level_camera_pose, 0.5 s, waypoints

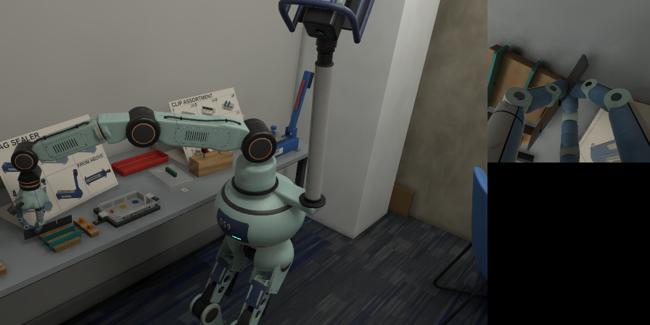R -594 869 1239, 0 100 0, -74 0 67, 0, tips 0 -9 146, 6 5 145, -5 5 146. Base. Camera 920, 4 43 90, 100 -8 0
R351717560500600500426500567000t500500500i500500500m500500500 B500500500

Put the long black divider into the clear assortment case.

R386711591501600501424500565004t500515491i484489488m517489487
